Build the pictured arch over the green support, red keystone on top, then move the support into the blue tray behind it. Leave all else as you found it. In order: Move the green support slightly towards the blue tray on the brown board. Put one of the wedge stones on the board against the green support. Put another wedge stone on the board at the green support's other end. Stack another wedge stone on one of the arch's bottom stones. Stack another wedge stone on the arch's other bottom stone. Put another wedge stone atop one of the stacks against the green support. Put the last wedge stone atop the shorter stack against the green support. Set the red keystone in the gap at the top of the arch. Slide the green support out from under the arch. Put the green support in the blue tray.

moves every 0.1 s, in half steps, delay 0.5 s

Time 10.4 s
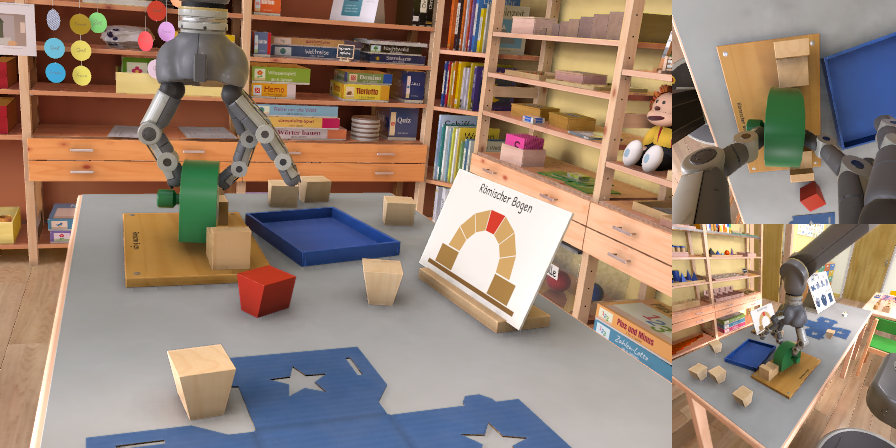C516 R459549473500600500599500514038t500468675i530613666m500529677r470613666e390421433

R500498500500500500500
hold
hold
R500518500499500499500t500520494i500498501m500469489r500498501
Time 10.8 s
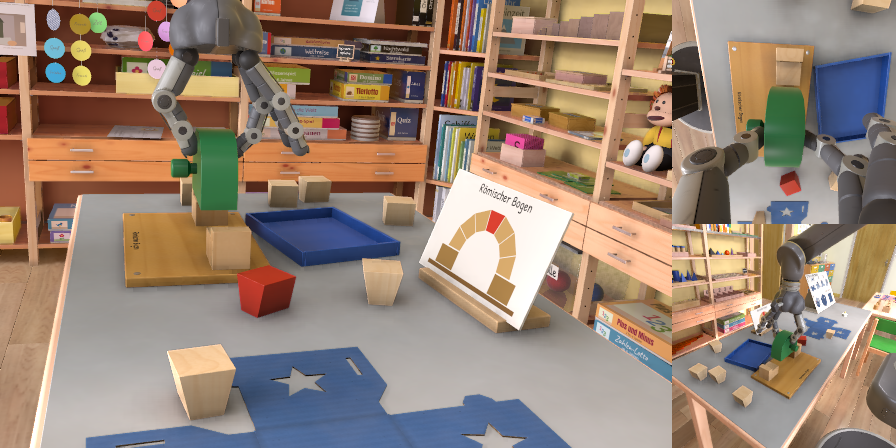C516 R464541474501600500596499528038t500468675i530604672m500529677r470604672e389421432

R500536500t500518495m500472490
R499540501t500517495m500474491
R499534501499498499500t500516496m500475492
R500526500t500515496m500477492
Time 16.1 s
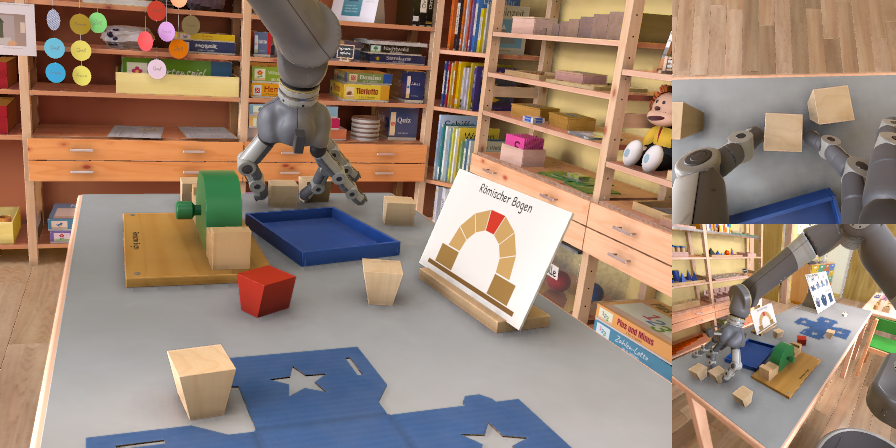C516 R483568532491590543598500521050t500462676i530621660m500535678r470620661e433448445

Rt500515496i500499501m500475492r500499501
R499496499t500523493i500495504m500467487r500495504
R499478496i500493506m500469488r500492506
R497458494496498499500t500523493i500492506m500468488r500492506
R490444487484498496500i500493505r500492506
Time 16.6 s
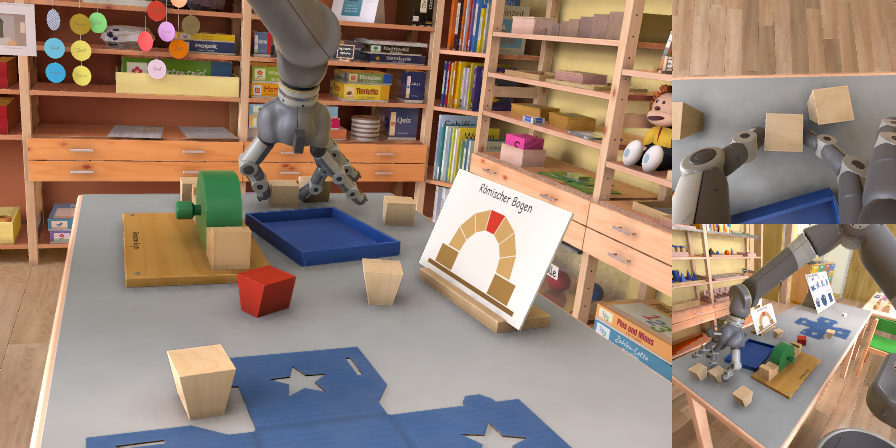C516 R483568532491590543598500521042t500466676i530621660m500531678r470620661e432448445

R484440479473498493500r500492505
R480446475466498492500i500499501r500492505
R481458473463498492500
R480470472462498491500m500467487r500494503
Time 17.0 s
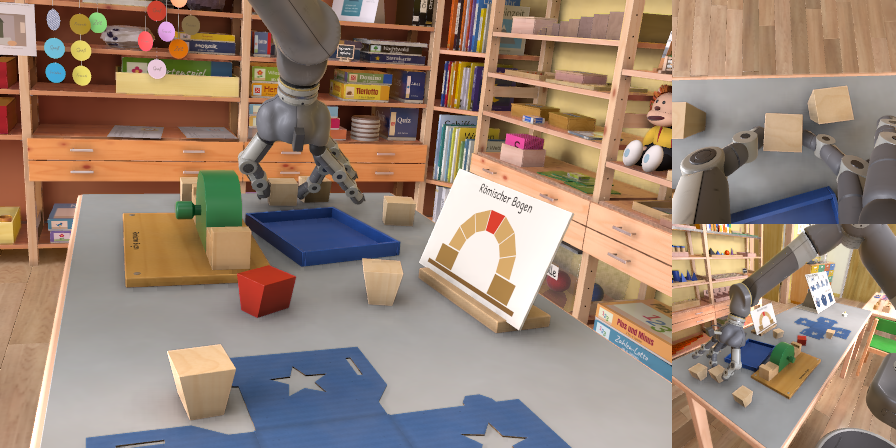C516 R483566531491590543598500521038t500467676i530616664m500529677r470617664e431447445

R478474471462498491500
R475476468462498491500r500495502
R475480465462498491500r500495502
R475484465462498491500r500495502
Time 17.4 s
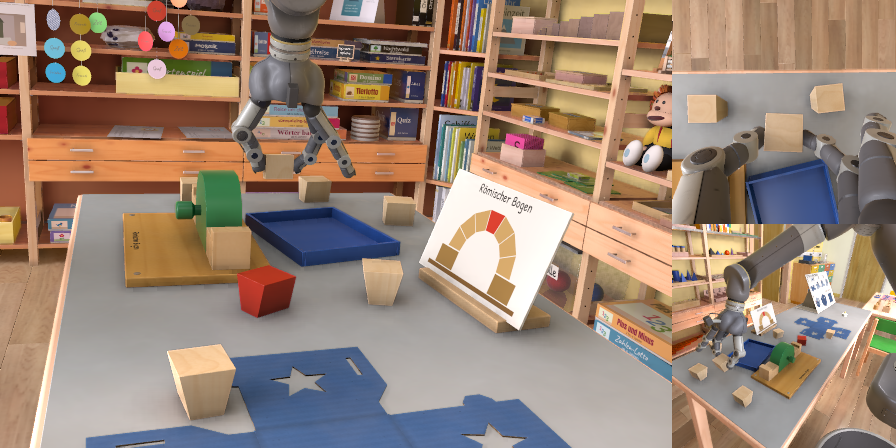C516 R480554527495596527597499522038t500467676i530607671m500529678r470606671e420439450

R474488464462498491500
R474492464462498491500
R473496462462500491500
R473500462462498491500
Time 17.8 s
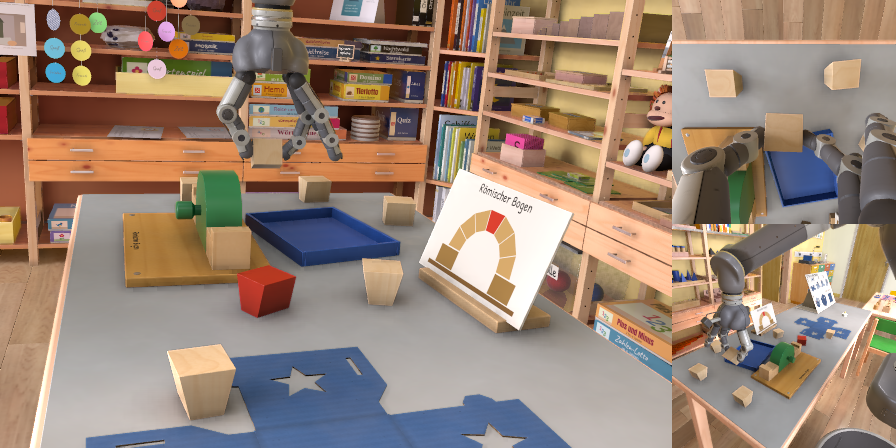C516 R476548519501600500597499524038t500467676i530608670m500529677r470600674e412436457

R473502462462498491500
R473504462462498491500
R473510462462498491500
R474516464463498489500
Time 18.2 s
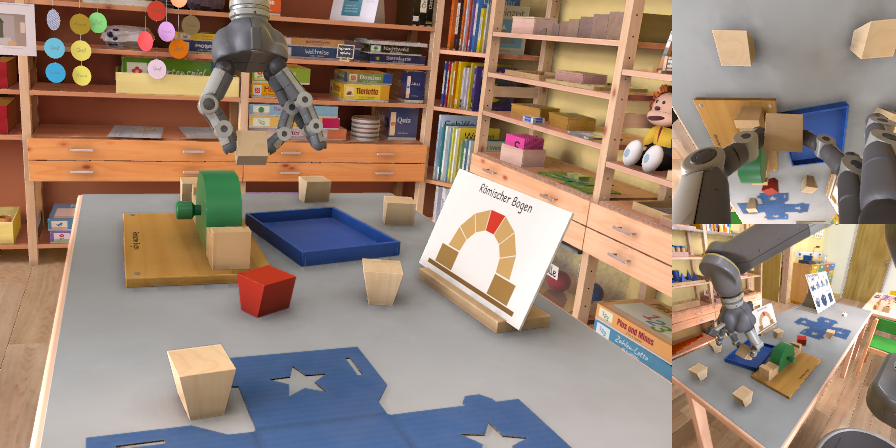C516 R470545511509596473597499525038t500467676i530608670m500529677r470596676e406435463

R477522466464498491500
R483524475470498493500
R488524486477500495500
R494514494487500496500
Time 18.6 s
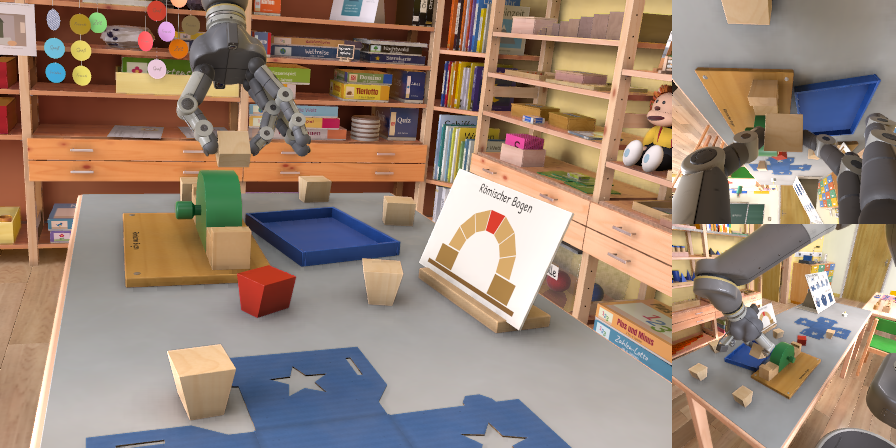C516 R465544502516584448596498526038t500467676i530608670m500529677r470596676e402437470

R499504499
hold
hold
R500514500
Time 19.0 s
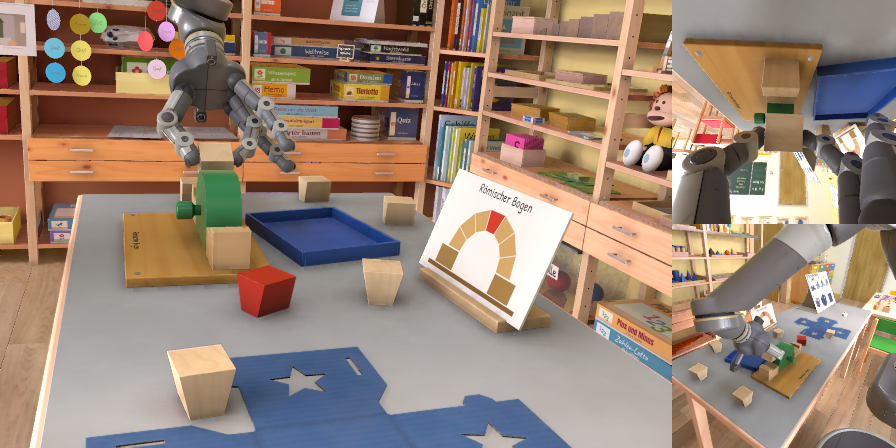C516 R460548494522567429596499528038t500467676i530608670m500529677r470596676e400442479

R501524499
R500526500
R499520501
R500514503
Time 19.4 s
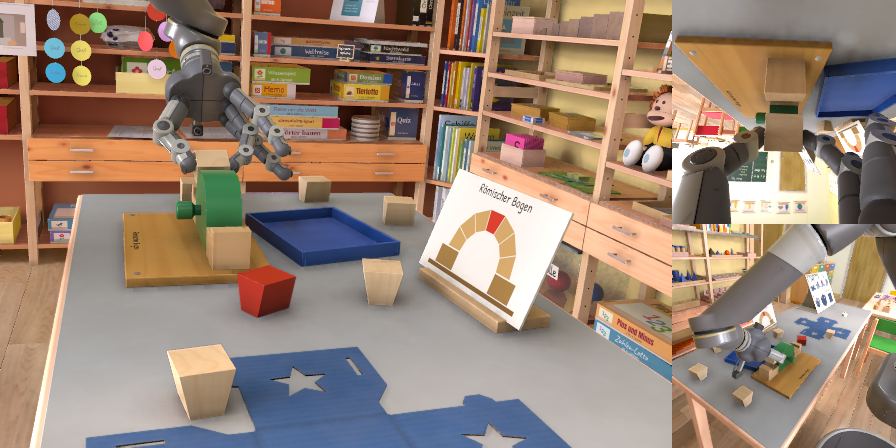C516 R459550493523563425596498528038t500467676i530608670m500529677r470596676e400444482

R500510503500500503500
hold
R500502500500500500500
R500500500
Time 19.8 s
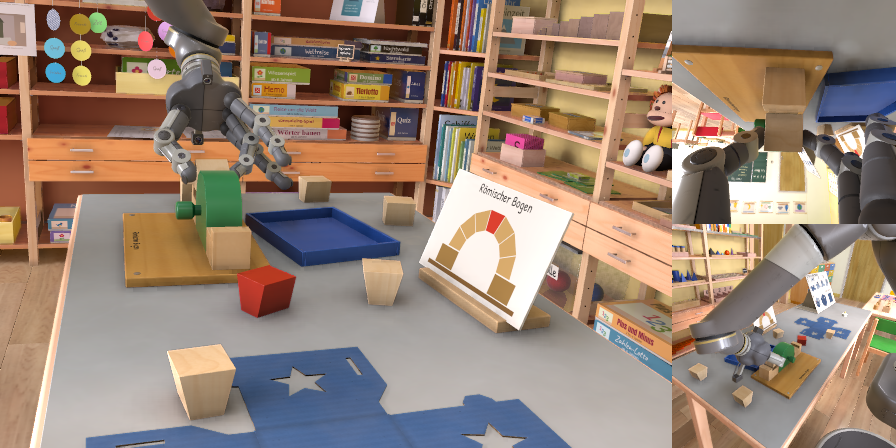C516 R459554493523562425596499528038t500467676i530608670m500529677r470596676e401446483

hold
Rt500517495m500475492r500499501
Rt500506499m500491498r500499500
R499502501t500499500m500501500r500500499
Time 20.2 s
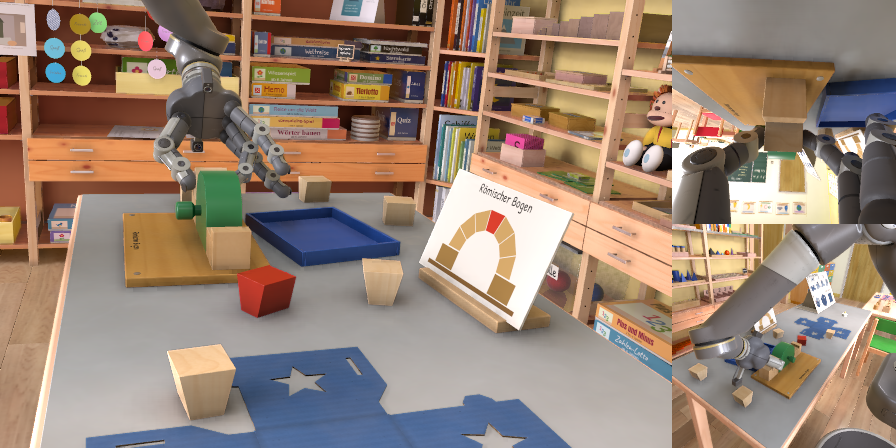C516 R459556494522563425596499528038t500467676i530608670m500529677r470596676e402448484

Rt500498500m500502500r500501500
Rt500497500m500502500r500501500
Rt500496500m500503500
R500498500t500488500i500508494m500513500r500514493
R500488500t500486500m500515500r500519489
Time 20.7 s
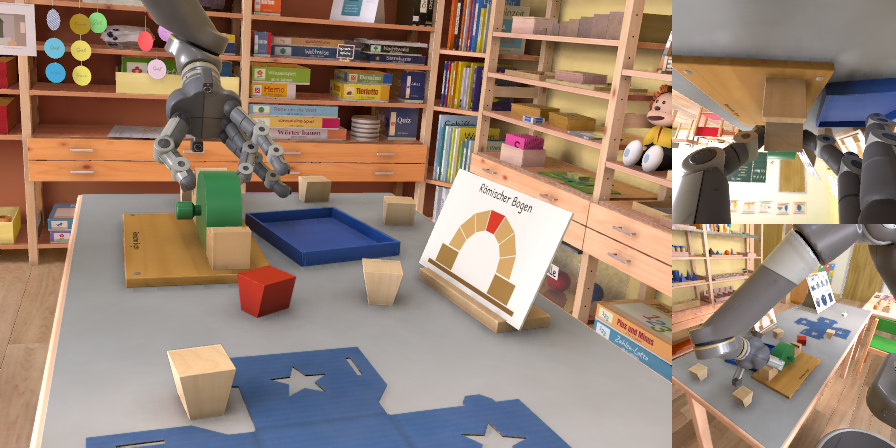C516 R459556494522563425596499528041t500466676i530608670m500531678r470595676e402448484

R500474503i500509493r500518489
R497452514i500510492r500513490
R499436530i500508493r500511491
R515448556507498501500i500506495
R534470580514496505500r500505496
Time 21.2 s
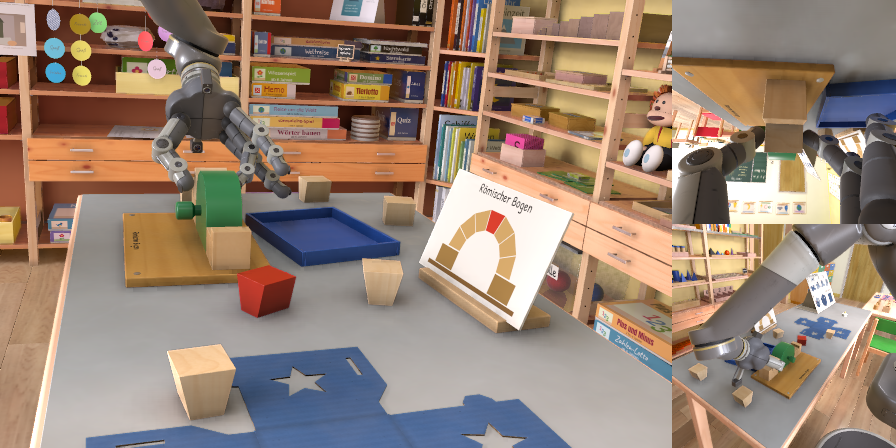C516 R459557494522563425596499528051t500461676i530610669m500536678r470599674e402448485

R552490584521496510500i500503497
R566506578530494509500r500501499
R573516574534492511500
R573518574534490511500i500503497
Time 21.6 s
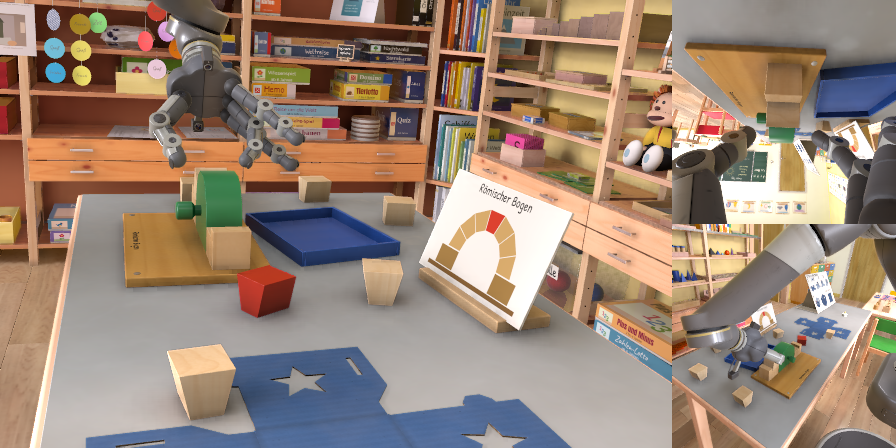C516 R459547498522563425596499528073t500451676i530622659m500547678r470619661e399445483

R570520577531492511500i500504496
R566520578527494509500
R556522568517496505500
R546522559
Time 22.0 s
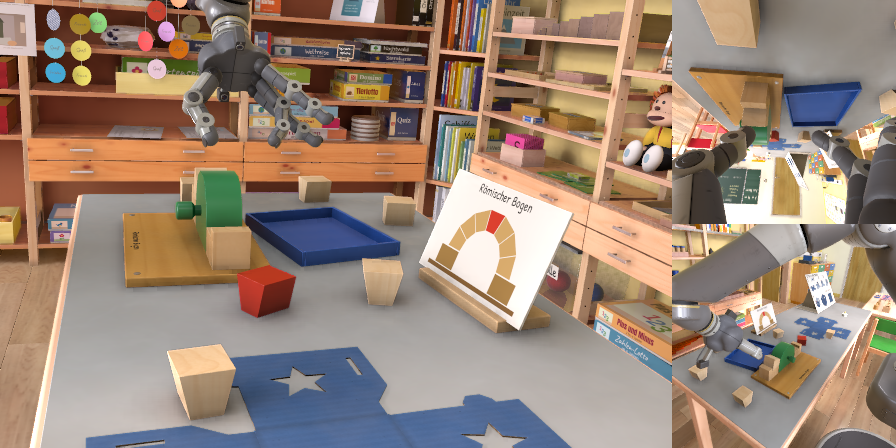C516 R469544516521575437595500531074t500450676i530623659m500547678r470624657e404450485

R540522553
R532530545
R525536532
R514524520
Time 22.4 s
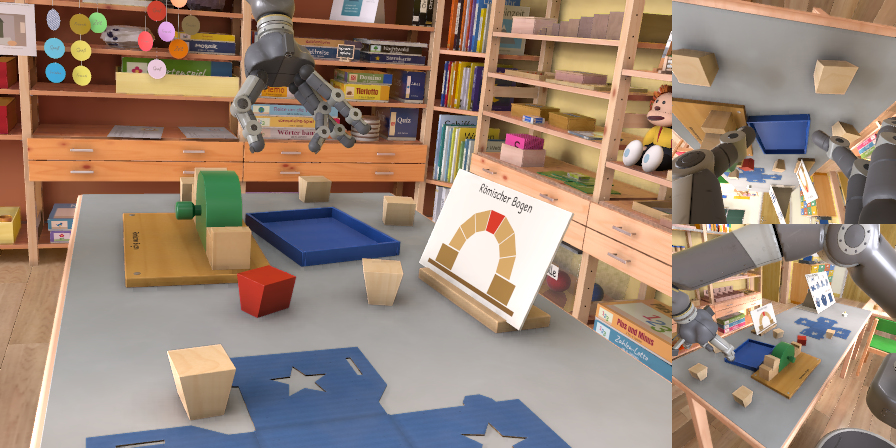C516 R485548533516589456593501536074t500450676i530622660m500547678r470624657e415461488

hold
R500500500
hold
R501502501t500503500i500503497m500497500
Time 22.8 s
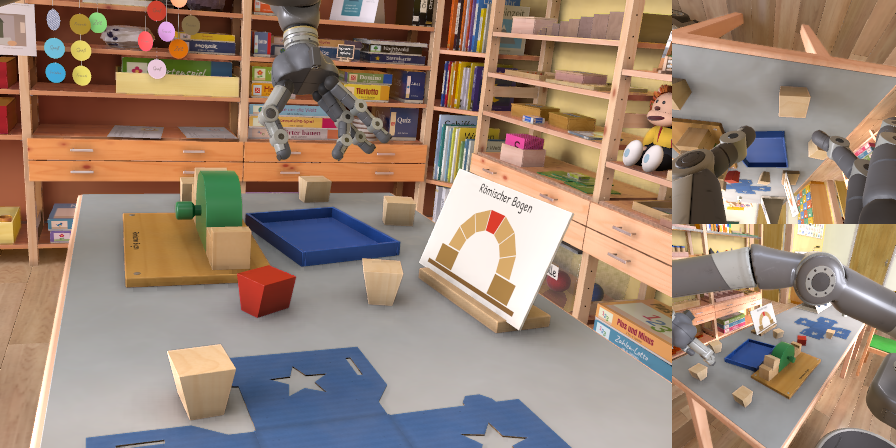C516 R493553545515590459593501537074t500450676i530622660m500547678r470624657e421481496

R500514500t500505500m500495500
R499530499m500495500
R499538499t500505500m500495500
R500538500t500505500m500495500
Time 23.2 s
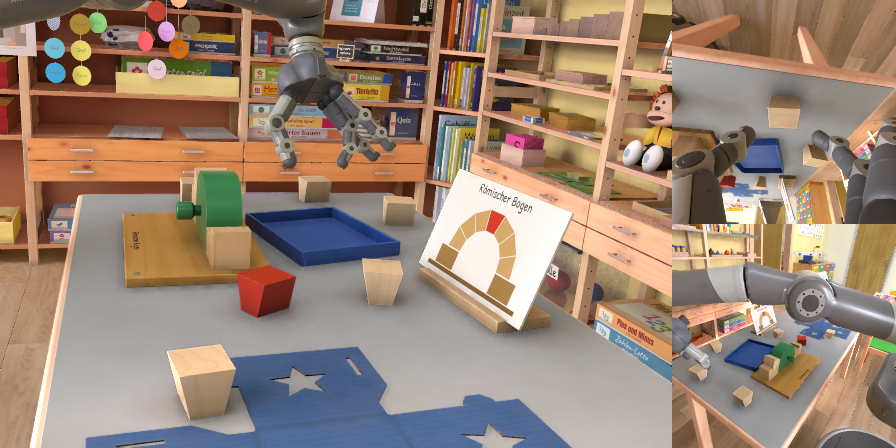C516 R495556547516590459593500537074t500450676i530622660m500547678r470624657e423489498

R500532500t500505500m500495500
R500524500t500505500m500495500
R500512500t500505500m500495500
Rt500505500m500495500
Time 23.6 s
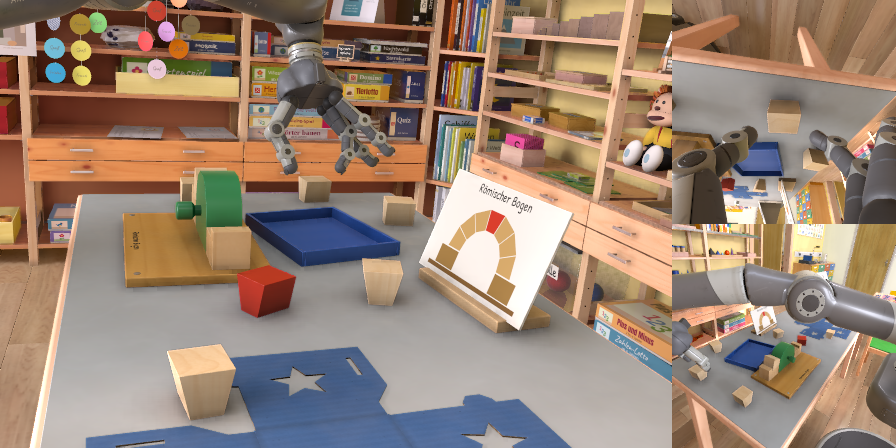C516 R495560547516590459593500537066t500454676i530621660m500544678r470624657e423489498

Rt500505500m500495500
Rt500505500m500495500
R500500500t500505500m500495500
Rt500505500m500495500
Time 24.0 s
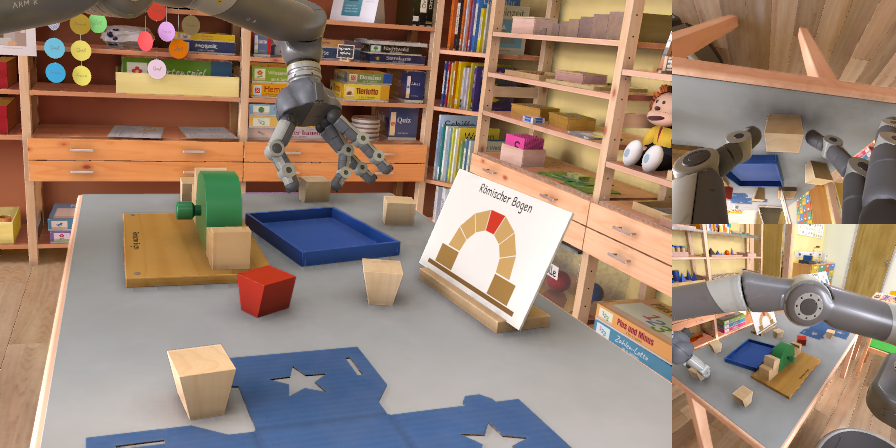C516 R495567547516590459593500537056t500459676i530621660m500538678r470624657e423491499

Rt500503499m500495499
Rt500511497i500501499m500482495r500495504
R501498499t500519494i500497502m500471489r500493506
R497486489t500522493i500494505m500467487r500492506
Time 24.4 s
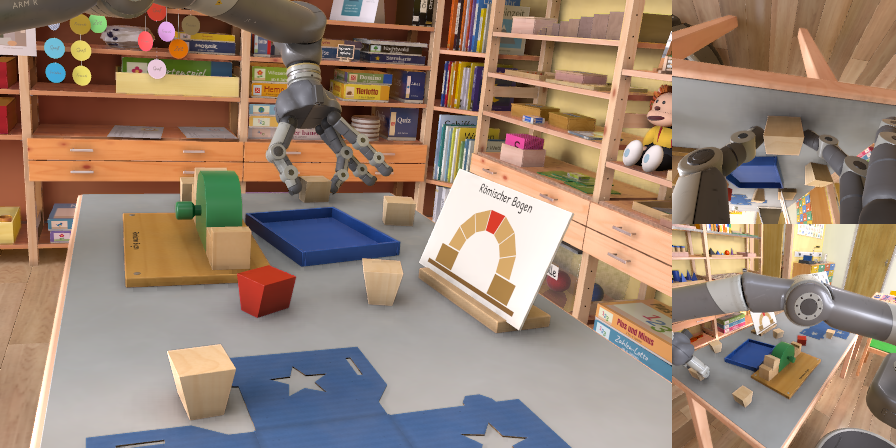C516 R495567547516590459593500537045t500464676i530621660m500532678r470624657e423491499

R493472476501500499500t500523492i500493505m500466486r500492506
R488460458506500500500i500495503r500492506e499400455
R485456444509500503500i500496503r500492505
R482456435513500507500t500522493i500493504r500492505
R479456430521502510500i500493504r500492505
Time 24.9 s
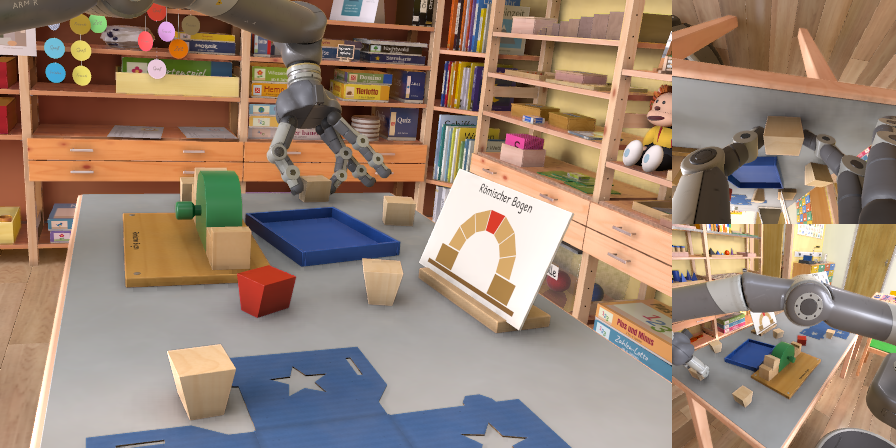C516 R495567547516590459593500537039t500467676i530616664m500529678r470619661e423491499

R479456424527502512500i500496502r500492505
R480456420531504514500i500495502r500492505
R479460421533504515500i500495503r500491504
R479464418533502515500i500494503
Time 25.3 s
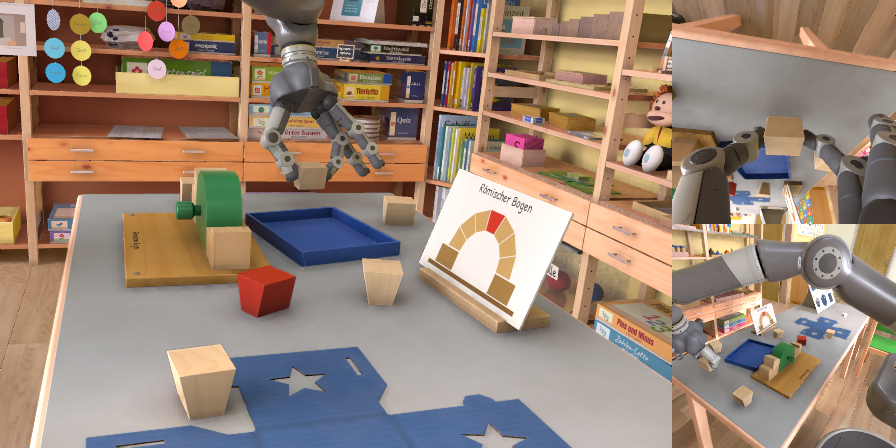C516 R492559537515592464593499537038t500468675i530610669m500529678r470609668e423471490

R480464417533502515500i500495502r500496502
R480466417533504515500
R482470415534504514500i500497501
R480474414534504514500
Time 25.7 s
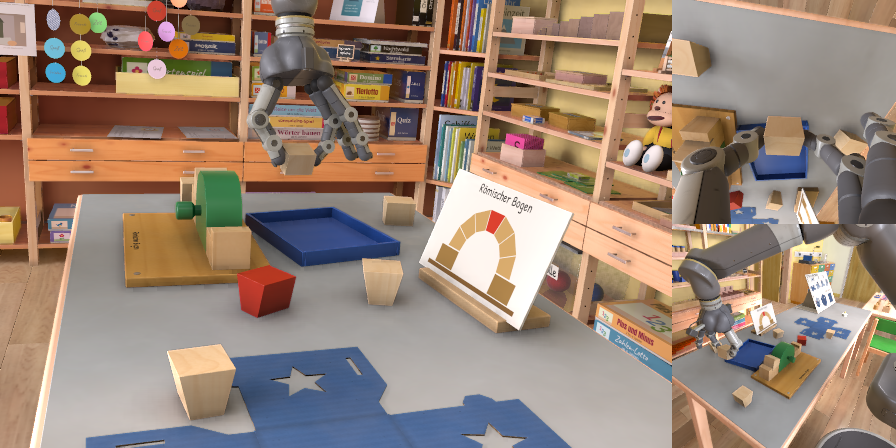C516 R487550521507598484593499536038t500468675i530602673m500529678r470600674e420448467

R482478413534502514500
R485482413534502514500
R483488411533502515500
R483496411534502514500
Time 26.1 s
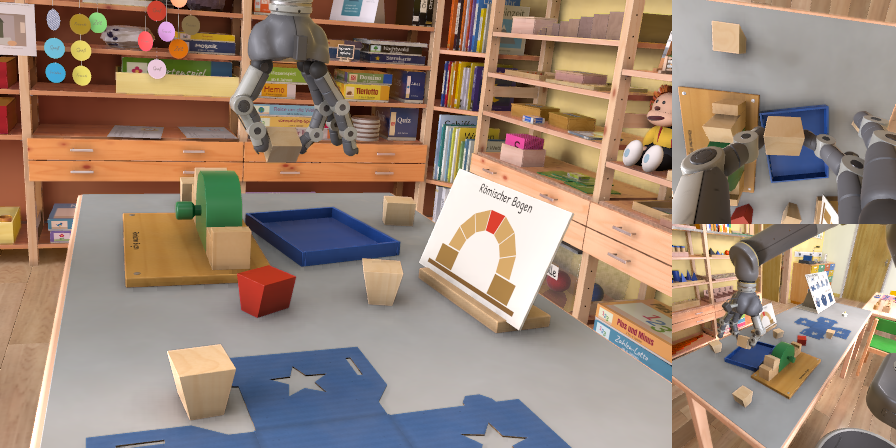C516 R482542503498600509594499534038t500468675i530596676m500529678r470595676e414434444

R483504411534502514500
R483514411534502514500
R483526417534502514500
R486542425534502514500
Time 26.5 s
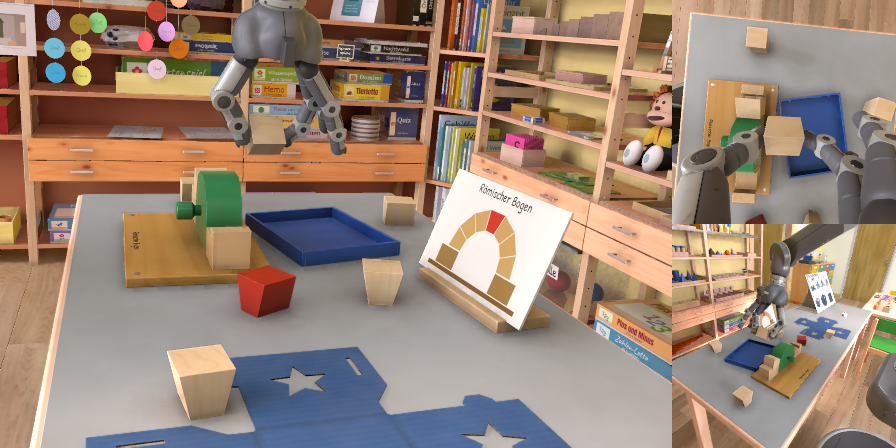C516 R478537484490593534595499532038t500468675i530595676m500529678r470595676e406427428

R488554438533502512500
R491556461526502508500
R494546480517502505500
R497524494
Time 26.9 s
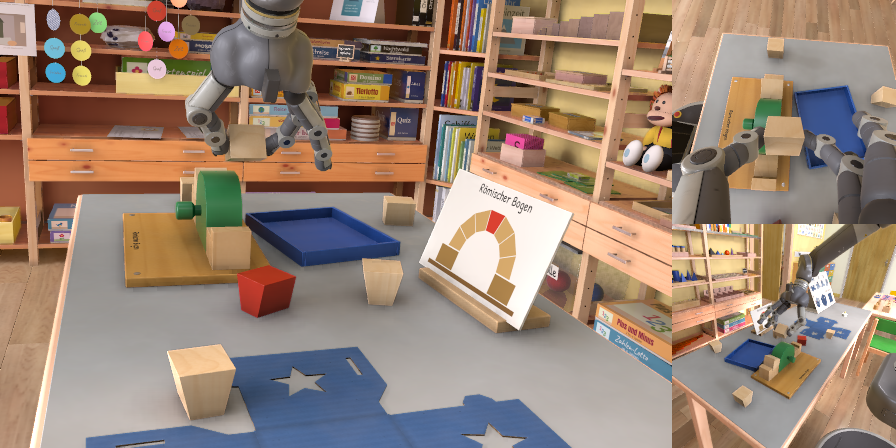C516 R474539465483580557595499530038t500468675i530595676m500529678r470595676e404427415

R499506499501500501500
hold
hold
R501512499
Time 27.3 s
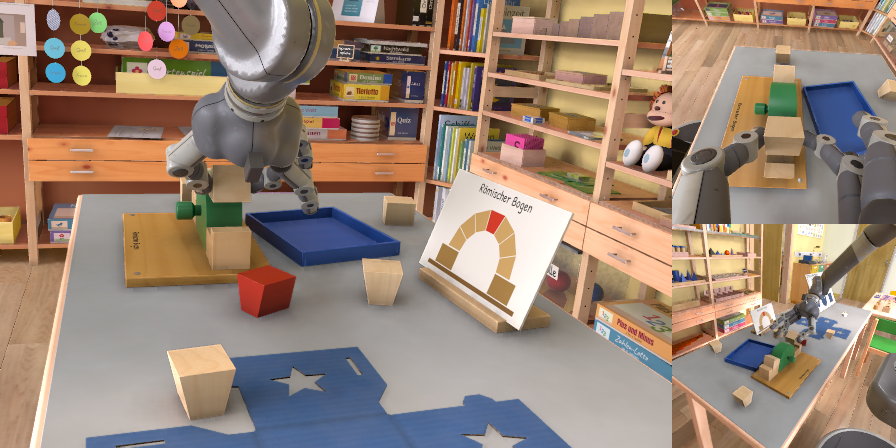C516 R471549454478564574596500528038t500468675i530595676m500529678r470595676e414435401

R501526499497500500500
R503526497
R500520497
R499516496
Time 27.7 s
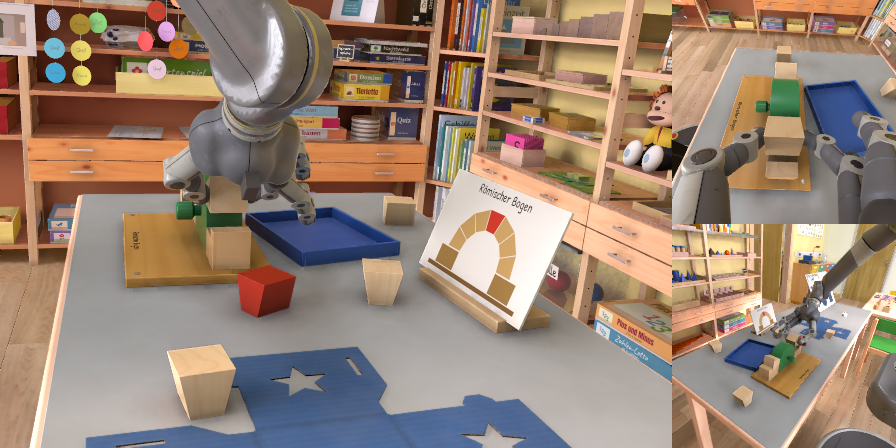C516 R471551454478562575596500528038t500468675i530595676m500529678r470595676e417438398

R501510496
hold
R501502499
hold
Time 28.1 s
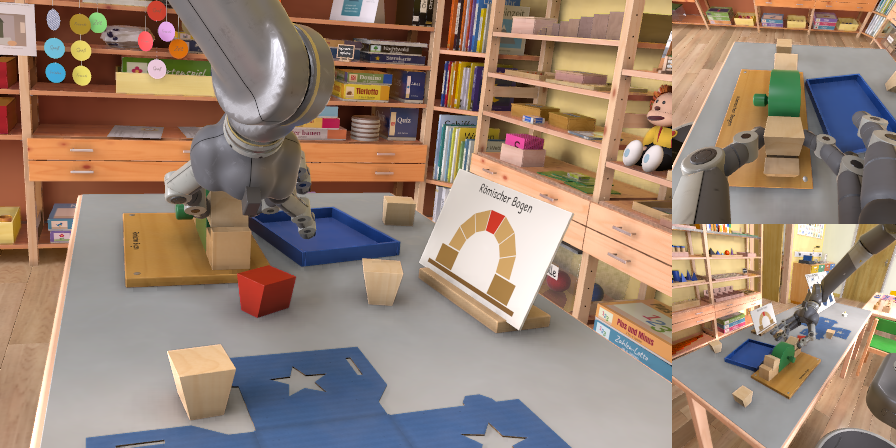C516 R471556453478563575596501528038t500468675i530595676m500529678r470595676e419440397

hold
R500502500t500517495m500474491
Rt500506499m500491498
R500502500t500499500m500501500
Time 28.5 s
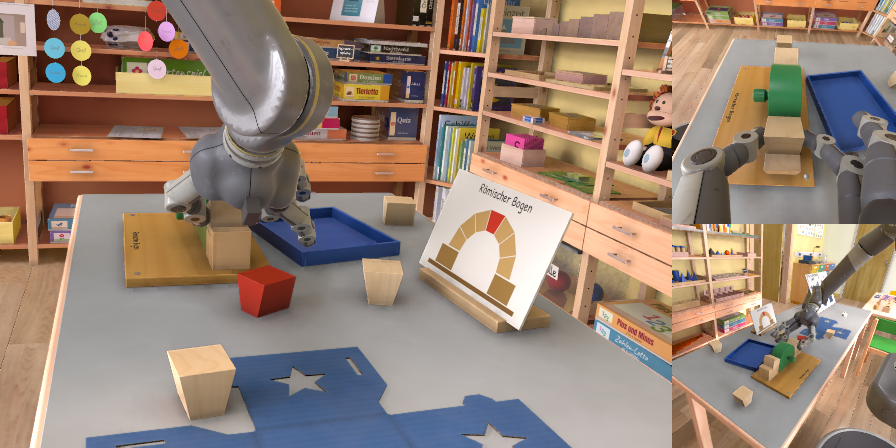C516 R471558453478563575596501528038t500468675i530595676m500529678r470595676e421441396

Rt500498500m500502500
Rt500497500m500503500
Rt500496500m500503500
R500492500t500487500i500514492m500512500r500515492
R499478501t500486500i500517491m500515500r500519489
R501456504i500517490m500512500r500519489
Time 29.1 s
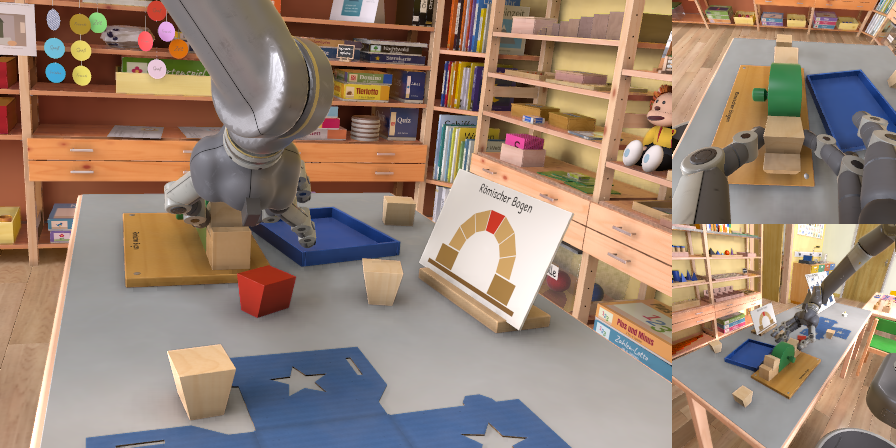C516 R471558453478563575596500528042t500466676i530595676m500531678r470595676e421441396

R506438511i500515490r500516489
R516432529499500499500i500513490r500511491
R525436549496502499500i500510492r500507494
R538460567490504499500r500504496
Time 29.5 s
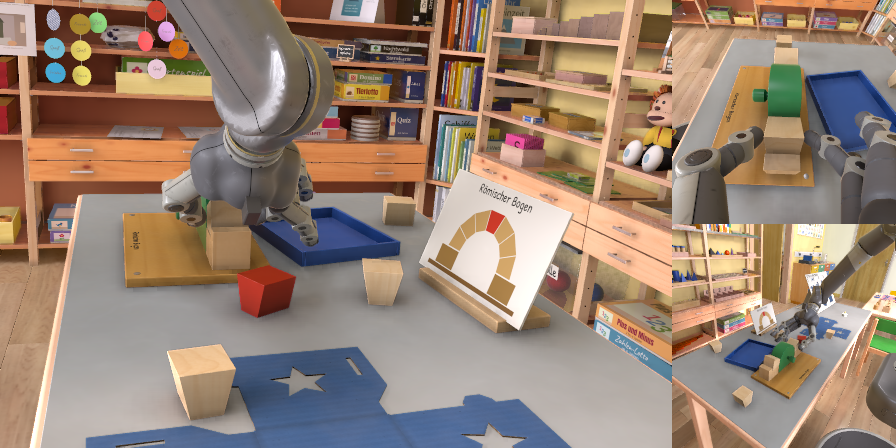C516 R471557453478563575596501528057t500459676i530602673m500539678r470602673e421441397

R549486578486506497500
R558506578483508495500
R563514573479508493500i500501499r500501499
R570516568477510495500
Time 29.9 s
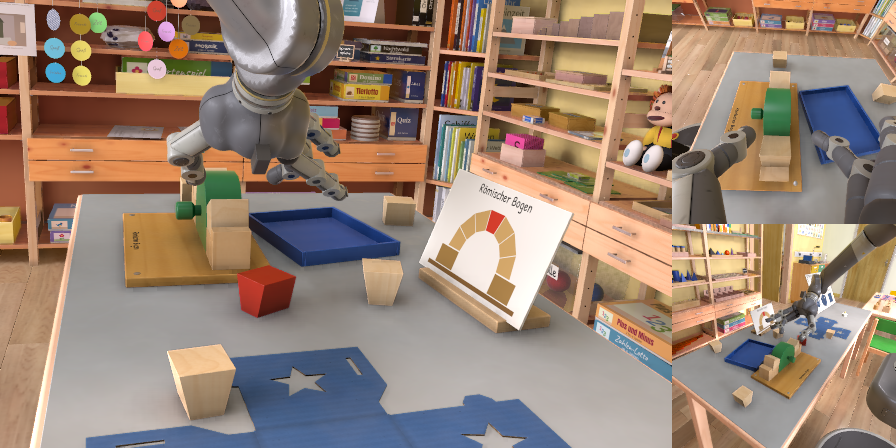C516 R474544457479564574596500528073t500451676i530621660m500547678r470621660e415435401

R576516565479510493500
R576516562477510492500
R575514564476510493500
R572516570476510493500
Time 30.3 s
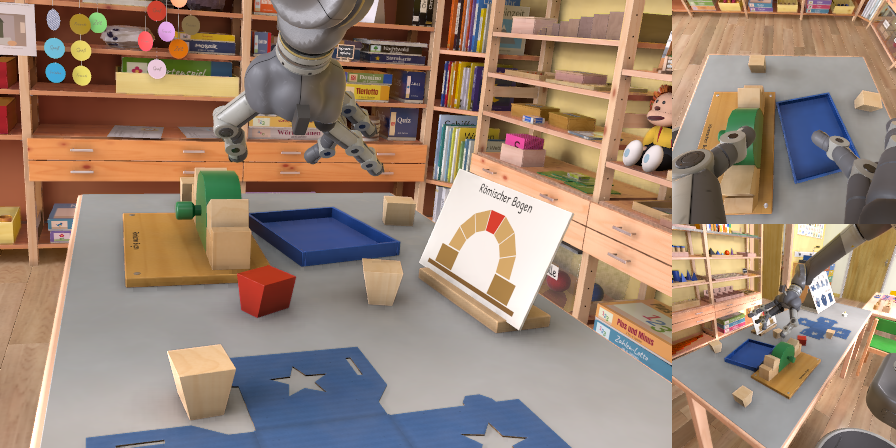C516 R485541474483573566597501523073t500450676i530624657m500547678r470624657e416434411

R572518570476510493500
R569518570477510495500
R568520571479510496500
R565524571482508496500
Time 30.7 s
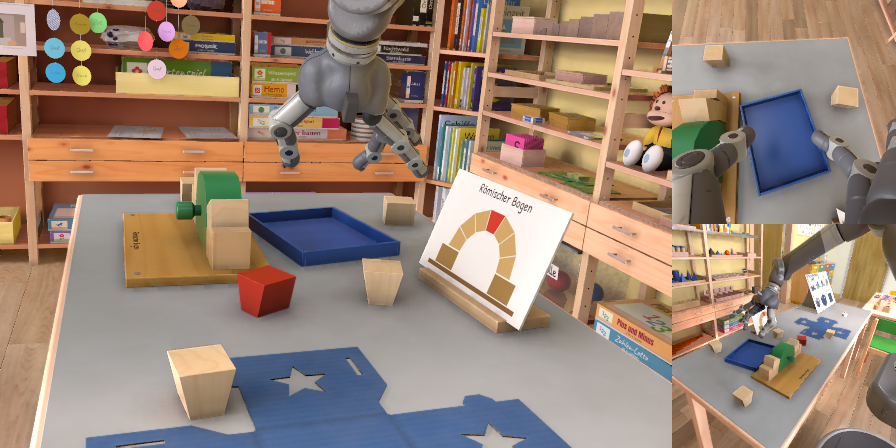C516 R502545488490584554599501516074t500450676i530625657m500547678r470624657e425439422

R560530567487506496500
R547534549493502496500
R530532529
R516520512
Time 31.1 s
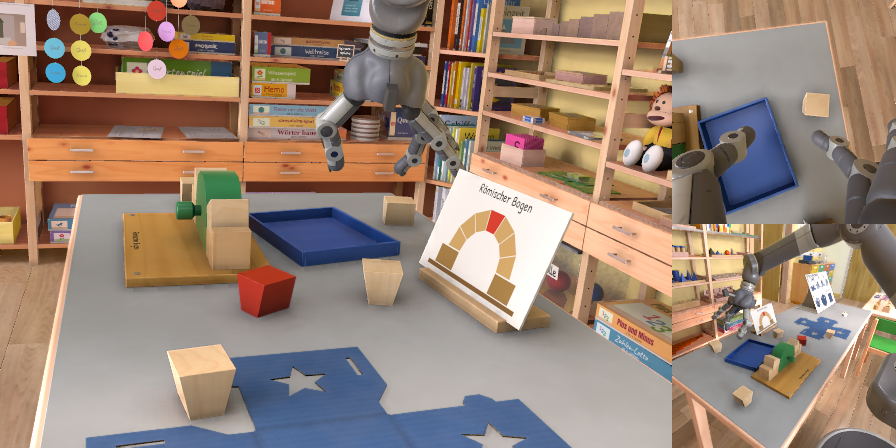C516 R517548503495592539600501509074t500450676i530625657m500547678r470624657e434448438

hold
hold
hold
hold
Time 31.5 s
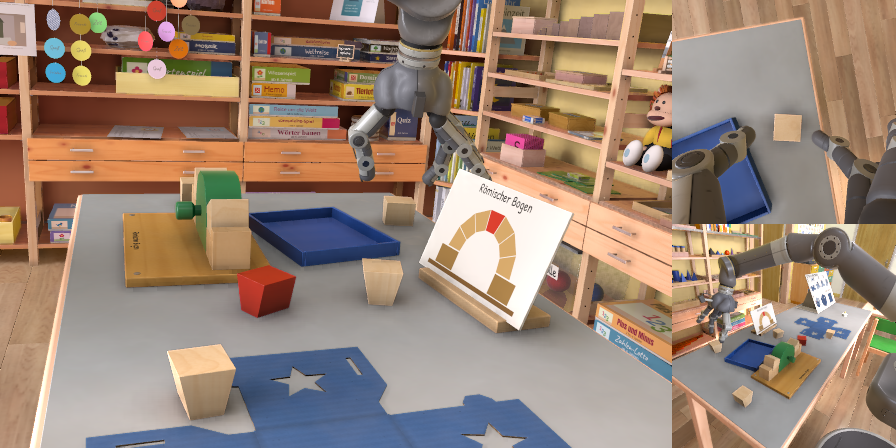C516 R529555516497595531600501506074t500450676i530625657m500547678r470624657e443465453

R499518499t500504500m500496500
R497534500499502501500t500505500m500495500
R497542500t500505500m500495500
R500540500t500505500m500495500
